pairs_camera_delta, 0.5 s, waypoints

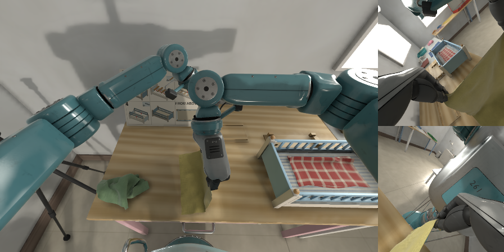R 60 132 377, 0 66 75, 14 74 -66, 0, tips 16 42 125, 21 51 126, 6 46 125. L 60 -35 522, 0 66 75, -100 1 0, 0, tips 15 -45 125, 22 -51 126, 5 -47 126. Base. Head 0 49. Camera 1420, 0 -66 -75

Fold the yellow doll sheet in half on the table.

R: position x=+39 y=+26 z=+29 rotation rx=+0.0 ry=+0.0 rz=-0.1 grip=+1 thumb thumb_x=+2 thumb_y=+30 thumb_z=-15 index index_x=-3 index_y=-21 index_z=-10 middle middle_x=-1 middle_y=-9 middle_z=-5 | L: position x=+39 y=+26 z=+30 rotation rx=+0.2 ry=+0.0 rz=+0.0 thumb thumb_x=+6 thumb_y=-39 thumb_z=-21 index index_x=-4 index_y=+27 index_z=-14 middle middle_x=+1 middle_y=+13 middle_z=-8
